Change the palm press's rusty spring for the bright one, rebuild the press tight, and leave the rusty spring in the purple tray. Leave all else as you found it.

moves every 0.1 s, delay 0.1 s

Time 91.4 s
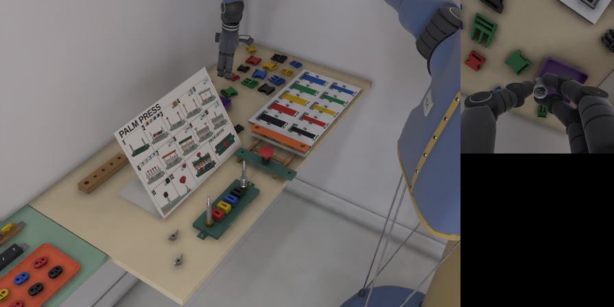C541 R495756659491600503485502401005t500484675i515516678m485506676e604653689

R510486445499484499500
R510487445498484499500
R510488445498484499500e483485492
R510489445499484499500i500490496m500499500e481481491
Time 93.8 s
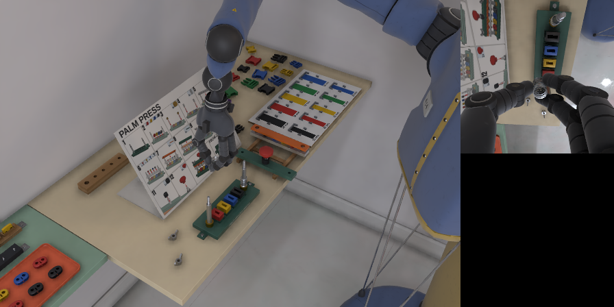C541 R486743521494599492582500442006t500484676i515516678m485507677e526626623

R493496463
R495496471
R498497483
R500498494500499500500
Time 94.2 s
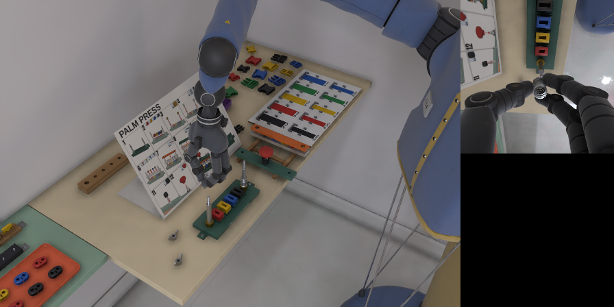C541 R481741502494599492581500442006t500484676i515516678m485507677e519625608

hold
hold
hold
hold
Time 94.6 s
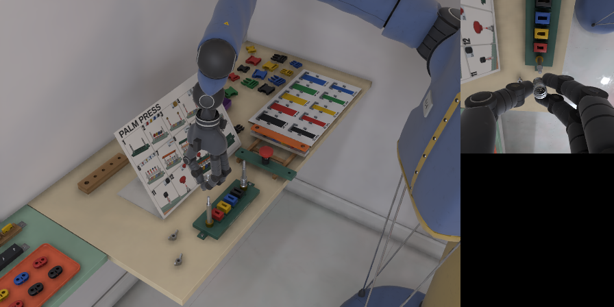C541 R481741501494599491582500443006t500484676i515516678m485507677e519625607

R501500498
hold
hold
hold
R502507500501500497500
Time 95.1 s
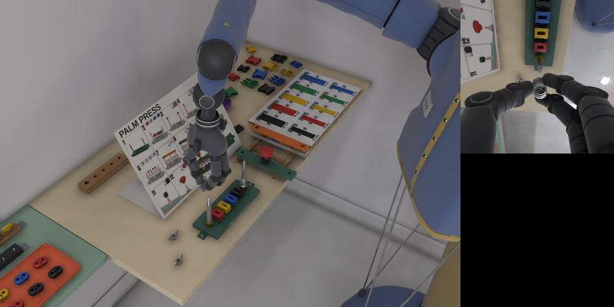C541 R481742501494599491582500443006t500484676i515516678m485507677e518625607

R502515500501500495500
R501519499501500496500
R501517499
R502516499e497510499
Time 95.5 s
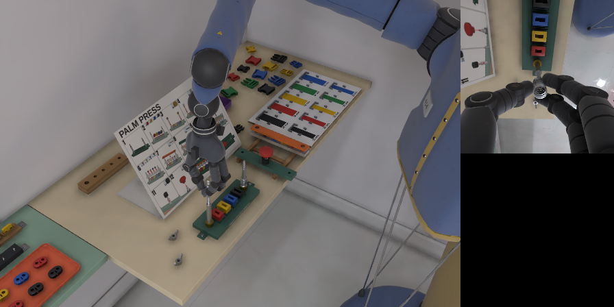C541 R481748501499600493582496443006t500484676i515516678m485507677e517629605

R502516499e497510499
R501515499e497511500
R501513499e497511499
R501510499e498509501
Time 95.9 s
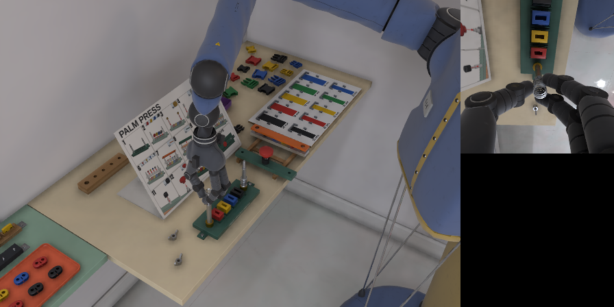C541 R482755501499600493582496443006t500484676i515516678m485507677e515633604

R501507499e499507502
R501505499
R501504499
hold
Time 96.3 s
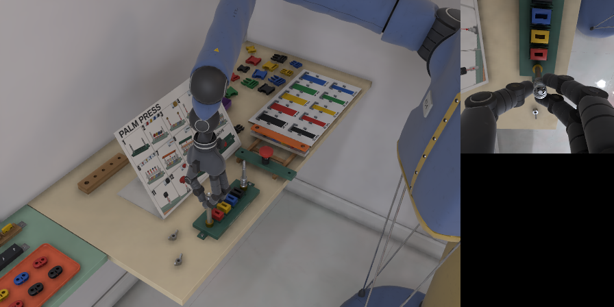C541 R482759501499600493582496443006t500484676i515516678m485507677e514636604

hold
hold
R501507499
R501517499
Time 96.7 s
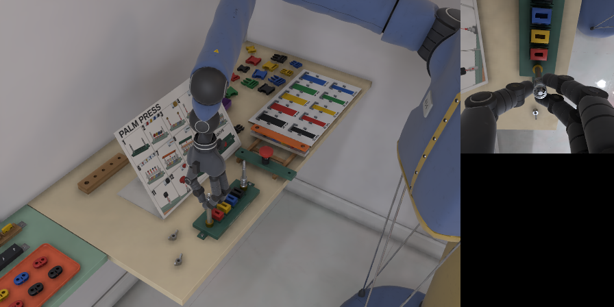C541 R482760501499600493582496443006t500484676i515517678m485507677e514636604

R501524499
R500526499
R500523499
R501519499500500500500e497514498
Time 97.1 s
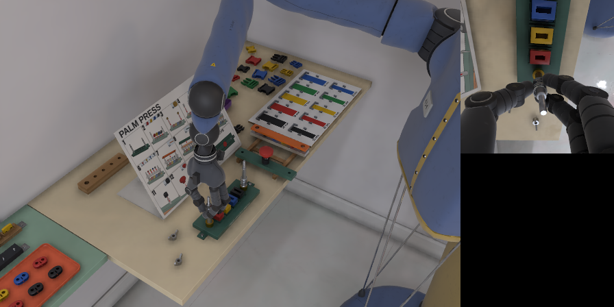C541 R481770501500600493582496443006t500484676i515517678m485507677e513643603

R501514499e498508498
R501509499
hold
R501500500
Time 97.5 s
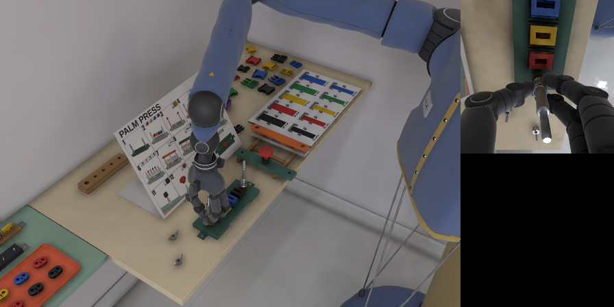C541 R482776501500600493582496443006t500484676i515517678m485507677e512646602

hold
hold
R501499499t500502499i500495498
Rt500501500i500499500
Rt500498500i500502500m500502500
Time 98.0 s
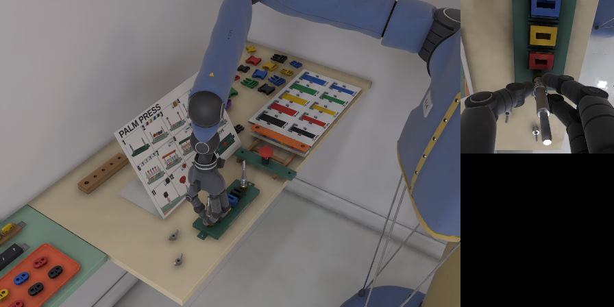C541 R482776501500600493582496443006t500484676i515517678m485507677e512646602

Rt500497500i500503500m500503500
Rt500496500i500503500m500505500
Rt500492500i500507499m500514500
Ri500509499m500519500
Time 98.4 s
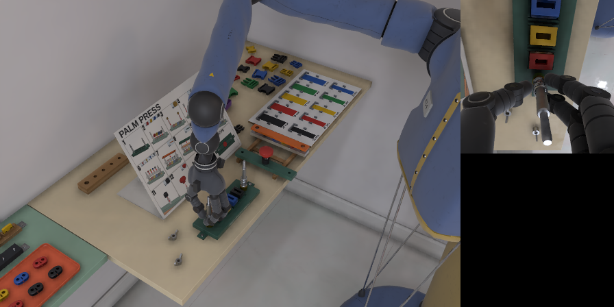C541 R482776501500600493582496443012t500481676i515520679m485510677e512647602

Rt500495500i500505500m500514501
Ri500501500m500506501
hold
Rt500499500
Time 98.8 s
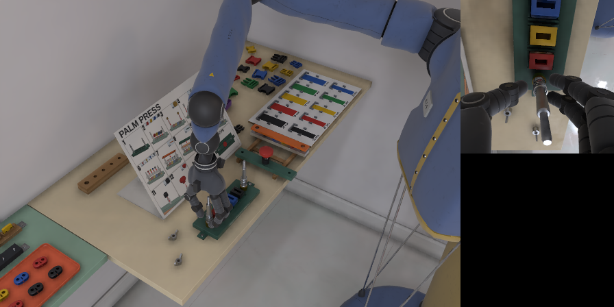C541 R482776501500600493582496443030t500474676i515526678m485526678e512646602

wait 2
R501489499t500492500i500508500m500508500
R501477499
R501462499
R501453499
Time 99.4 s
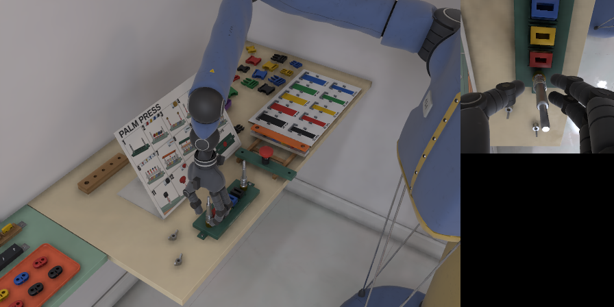C541 R482772501500600493582496443041t500468676i515531678m485531678e512644603

R502452500e508472506
R503457503500499499500e509473506
R511467516501494500500
R519477531501489500500
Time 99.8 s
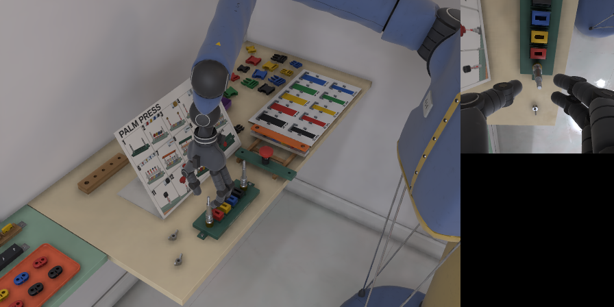C541 R482753501499600492582496443046t500465676i515534678m485534678e516632606

R524486542501484500500
R525491545501482501500e524491541
R524497544501481501500e524494538
R522500541501481500500e523498535
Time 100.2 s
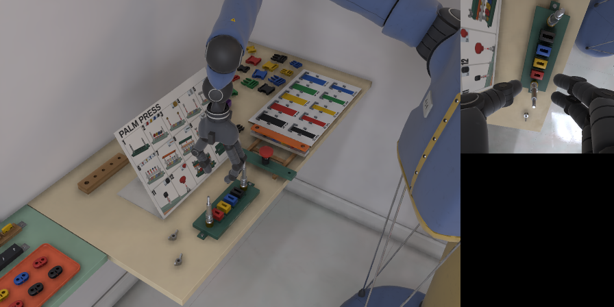C541 R491746518499600493593498462046t500465676i515534678m485534678e525626621

R521504539502481500500e522502534
R519504537502481501500e522503532
R519506536501481500500e523504531
R519507536501481500500e523505529
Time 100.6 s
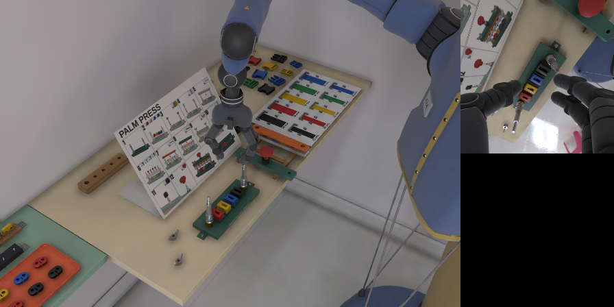C541 R500747536499600495600500490046t500465676i515534678m485534678e536625636

R518508535502481501500e523506530
R518508534502481501500e523507528
R519508534501482500500e525508528
R519508534501482500500e526509527
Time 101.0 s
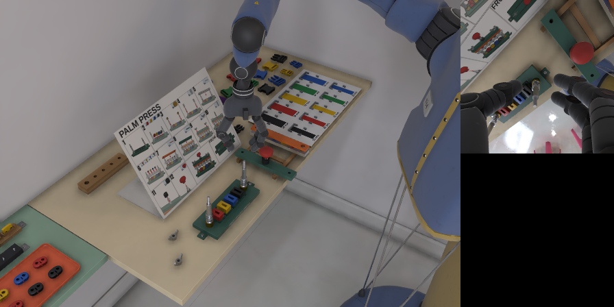C541 R508751552500600496598501519046t500465676i515534678m485534678e546627649

R520509534501481500500e528509528
R521510534502481500500
R522509535502481501500
R523509535501481501500
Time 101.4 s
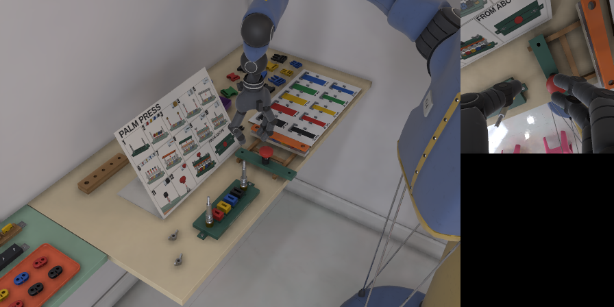C541 R516756567500600497589501546046t500465676i515534678m485534678e558631661

R526511536501481500500
R529513537502481500500e539514528
R530515536502483500500
R530516532501485500500
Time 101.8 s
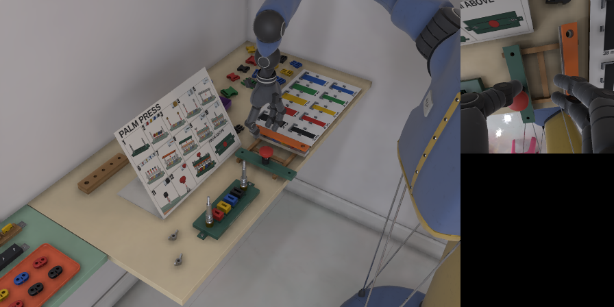C541 R527761584500600499572501569046t500465676i515534678m485534678e574637673

R525517525501488500500
R518514516501492500500
R509507507501496500500
hold
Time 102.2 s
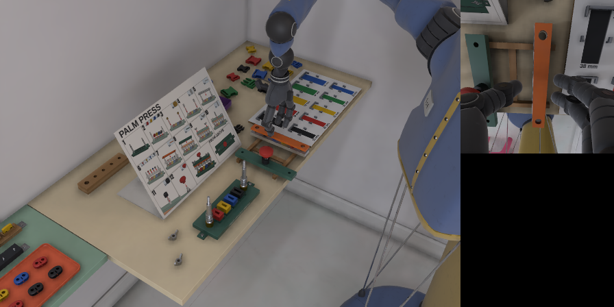C541 R537768595500600500558500581046t500465676i515534678m485534678e588645682

hold
R503505496
R506513495
R506520496
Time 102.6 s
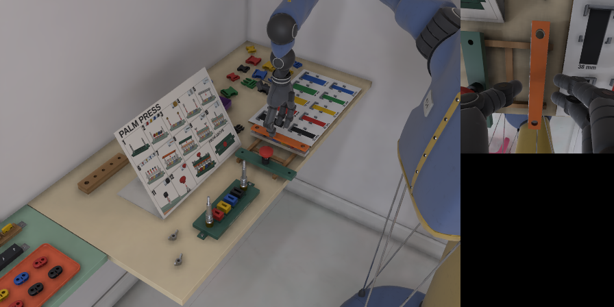C541 R538770595500600500557500582046t500465676i515534678m485534678e588645682

R503522497
R502520498e499519501
R501515499e502518502
R502511499
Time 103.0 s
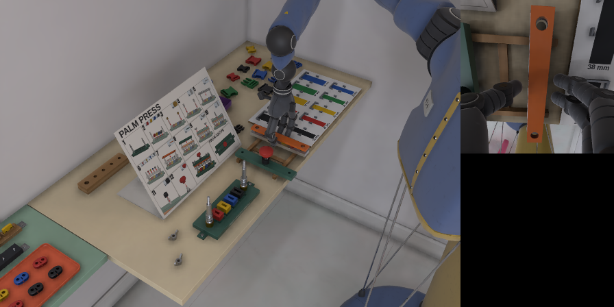C541 R539778594500600500557500582046t500465676i515534678m485534678e585651681

R501506499
R501503499
hold
hold
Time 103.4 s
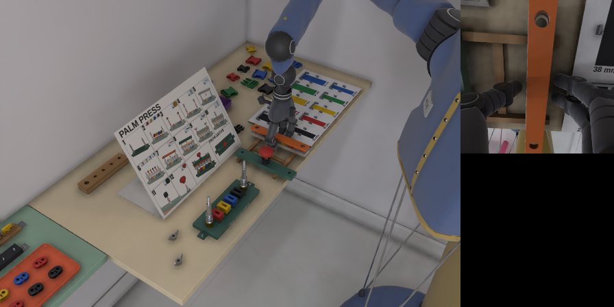C541 R540783595500600500557500582046t500465676i515534678m485534678e585653681

hold
R501498499t500504500i500495500m500495500
hold
Rt500504500i500495500
Rt500504500i500495500m500495500
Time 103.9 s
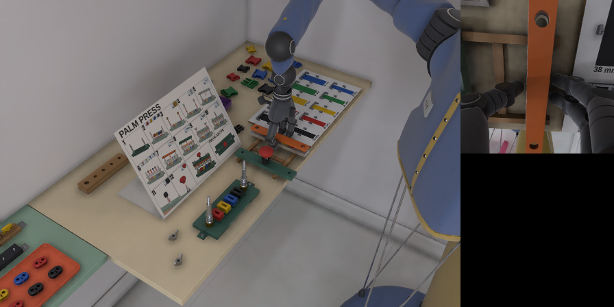C541 R540783595500600500557500582039t500469676i515530678m485530678e585653682

Rt500504500i500495500
Rt500504500i500495500m500496500
Rt500504500i500495500m500496500
Rt500501500i500501500m500499500
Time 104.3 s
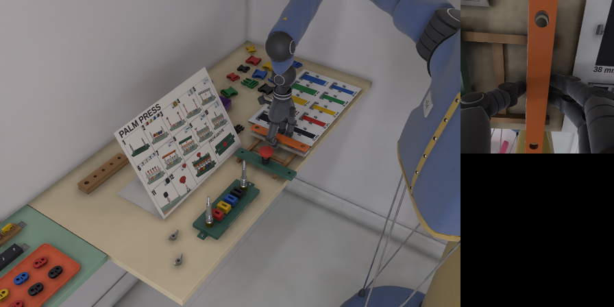C541 R540783595500600500557500582030t500473676i515525678m485526678e585653682

Rt500508498i500493498m500493498
Rt500518493i500485495m500486495
Rt500526489i500479492m500480492
hold
Ri500479492m500480493
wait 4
R501497499
hold
hold
R501492499
R501485499
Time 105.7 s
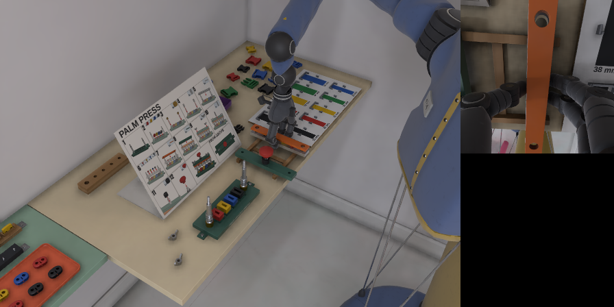C541 R540783595500600500557500582026t500475676i515524678m485524677e585653682

R500477498500501500500
R499469495501503500500
R493463488501509500500e494482496
R486460480500515500500e485477490
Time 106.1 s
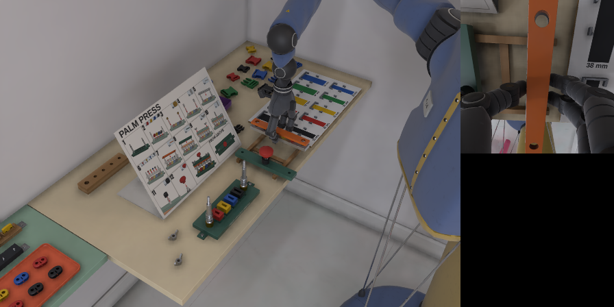C541 R539775594500600500559500581026t500475676i515524678m485524677e586650682

R483463475500517499500e477478485
R482469473500518499500e474482482
R482474473500519500500e474482481
R482477473500519500500e475484481
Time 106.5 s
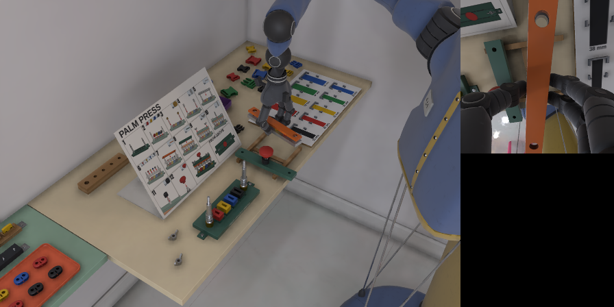C541 R532760584500600500577500564026t500475676i515524678m485524677e576641676

R482480473500518500500e476486482
R482483473500518500500e476489481
R482485473500518500500e476490480
R483487473500518500500e477491480
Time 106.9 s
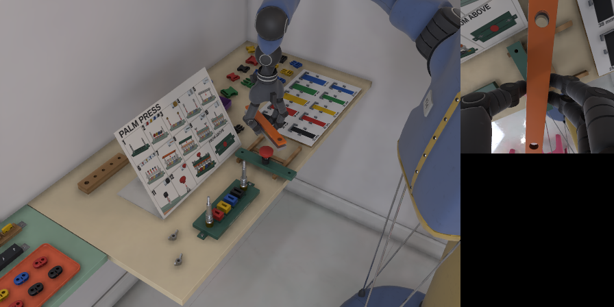C541 R524753573500600500592500540026t500475676i515524678m485524677e564633666

R483488473500519500500e478492480
R483490473500519500500e479485477
R482491472500518500500e479478473
R482491472500518501500e480483474
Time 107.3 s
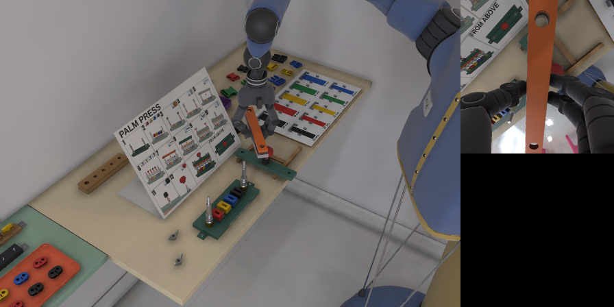C541 R516749562501600501599499513026t500475676i515524678m485524677e553628656

R481492471500518501500e480493477
R481494472500518500500e480498479
R480494470499518500500e480499477
R480494469500519501500e479500475
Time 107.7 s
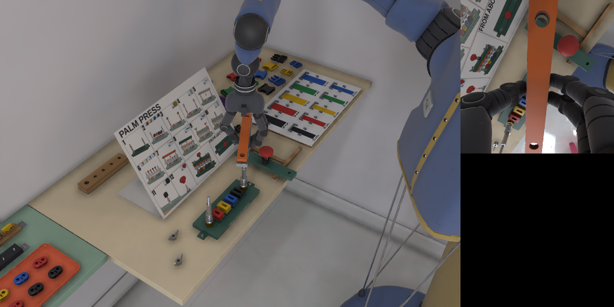C541 R507747550501600501599499485026t500475676i515524678m485524677e543622643

R479495467500519501500e478501472
R478495465500518501500e478502471
R477495465500516500500e479502471
R478495467500515500500e481502472
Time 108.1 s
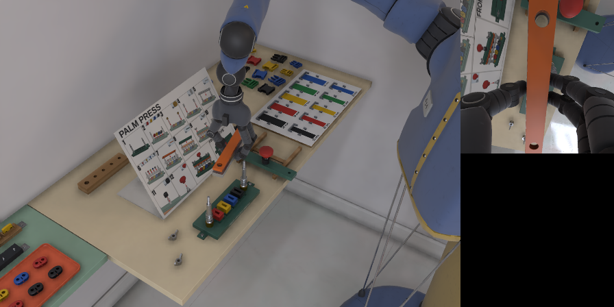C541 R498745536501600500591500458026t500475676i515524678m485524677e533622630

R482495473500511501500e485502477
R488496481500507501500e490503486
R495497491e496503495
R500497497499501501500e500502501
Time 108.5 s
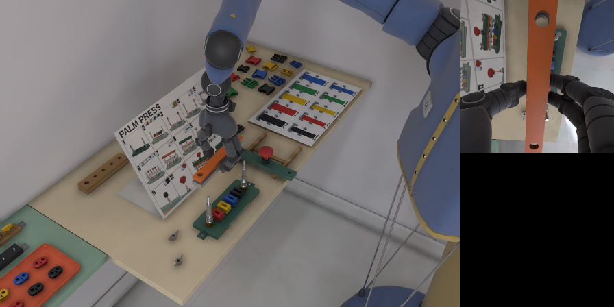C541 R489745524501600501582499443026t500475676i515524678m485524677e526622619

Re501501502
hold
hold
hold
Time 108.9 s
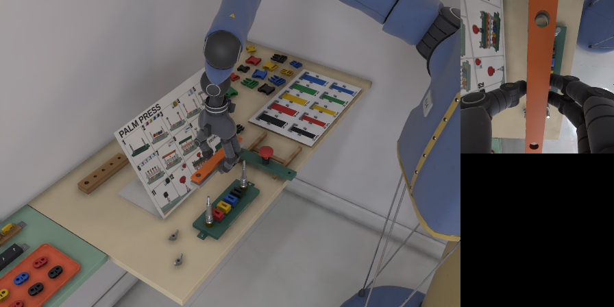C541 R489745524500600500582499443026t500475676i515523678m485524677e525622619

hold
hold
hold
R504501497
R508505495
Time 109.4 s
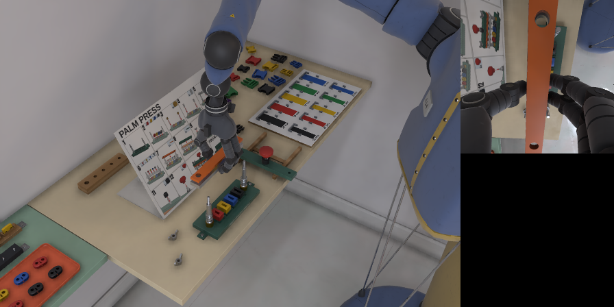C541 R489745523500600500582500443026t500475676i515523678m485524677e526622619

R512509492500500499500
R514509491
R513508492
R510506494
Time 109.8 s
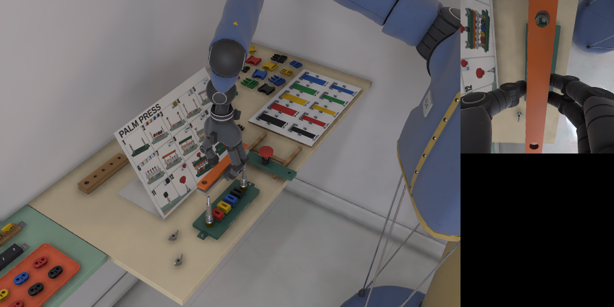C541 R494750521501600500582499443026t500475676i515524678m485524677e524625618

R506506496
R502507498
R501509499
R501510499e498508500
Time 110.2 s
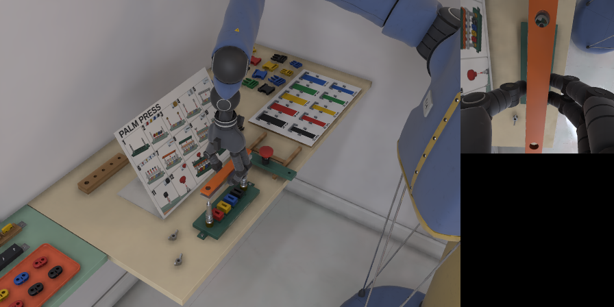C541 R495754520501600500582499443026t500475676i515523678m485524677e523628617

R501511499e498507500
R501510499500501500500e498508500
R501507499
R501504499
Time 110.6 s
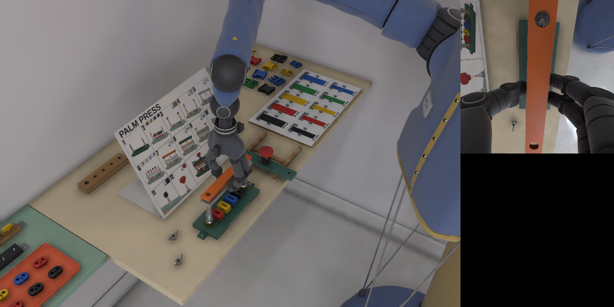C541 R496759520502600500581498442026t500475676i515523678m485524677e521631616

R501502499
R501502499
R501502499
R501501499
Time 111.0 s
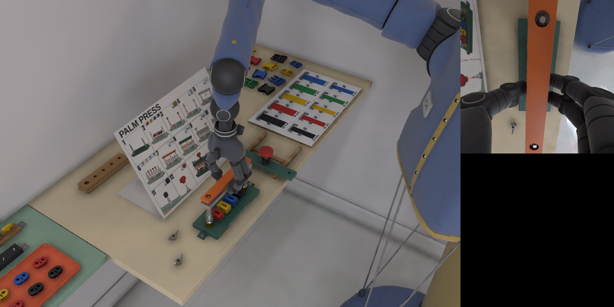C541 R496761520502600499581498442026t500475676i515523678m485524677e521632616

R501500499
hold
hold
hold
R501501499
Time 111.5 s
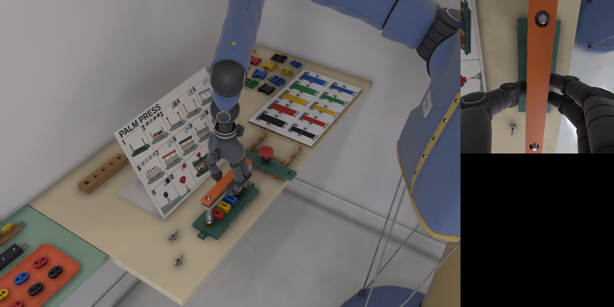C541 R496762520502600499581498442026t500475676i515523678m485524677e520633616

R501504499500499500500
R501505499
R501504499
R501503499
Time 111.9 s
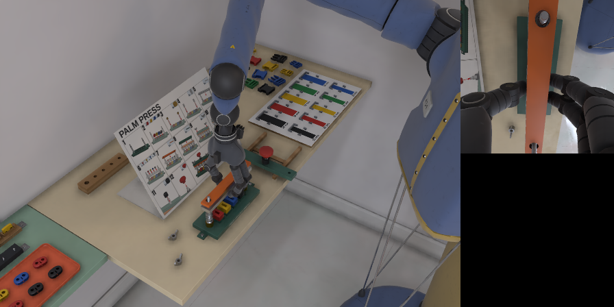C541 R496765519502600499582498443026t500475676i515524678m485524677e520635616

R501503499
R501502499
R501502499
R501503499
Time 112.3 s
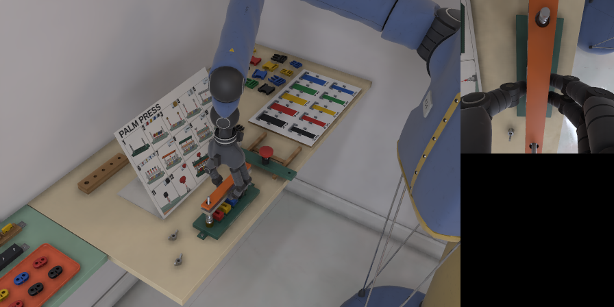C541 R496767519502600499582498443026t500475676i515524678m485524677e519636616

R501505499
R501504499
R501502499
R501500499
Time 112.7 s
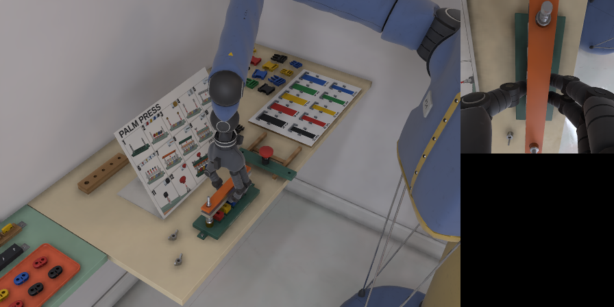C541 R496770519502600499582498443026t500475676i515524678m485524677e519639615

hold
hold
R501499499t500513496i500489497m500490497
Rt500501500i500499500m500499500
Rt500498500i500501500m500501500
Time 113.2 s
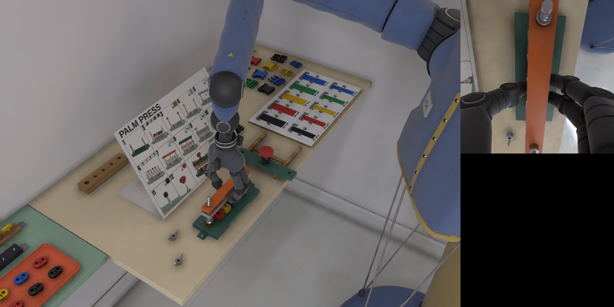C541 R496770519501600499582498443026t500475676i515524678m485524678e519639615

Rt500497500i500503500m500502500
Rt500497500i500503500m500503500
Rt500493500i500508500m500507500
Rm500507500
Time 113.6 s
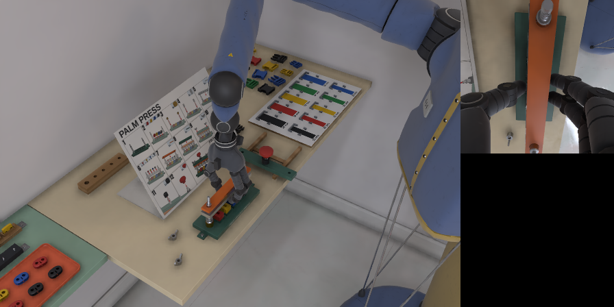C541 R496771519502600499582498443033t500471676i515527678m485527678e519639615

Ri500505500
hold
hold
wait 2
R501489499t500492500i500507500m500507500e502492501
